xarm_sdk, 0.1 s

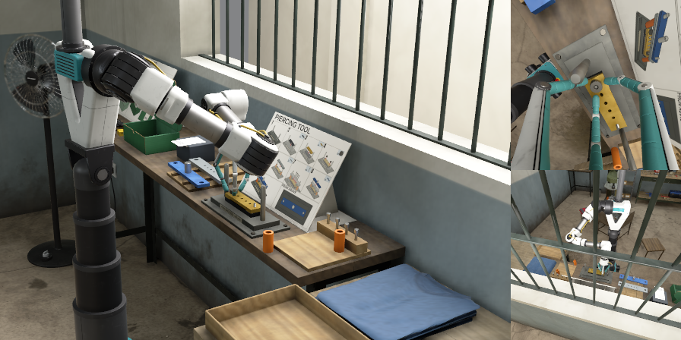R 457 -91 68, -1 0 -100, 43 -90 0, 37, tips 0 -25 200, 22 13 200, -22 13 199. Base. Camera -882 -1799 916, 60 72 -34, 77 -64 1
arm.set_servo_cartesian([456.7, -90.6, 68.3, 180.0, 0.4, 25.7])
arm.set_gripper_position(182)
arm.move_thumb(0.0, -25.1, 199.7)
arm.move_index(21.7, 12.8, 199.6)
arm.move_middle(-21.7, 12.5, 199.4)
base.move(0.0, 0.0, 0.0)

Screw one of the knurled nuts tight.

arm.set_servo_cartesian([457.6, -92.1, 69.8, 180.1, 0.4, 55.7])
arm.set_gripper_position(183)
arm.move_index(21.7, 12.9, 199.5)
arm.move_middle(-22.1, 12.6, 199.4)
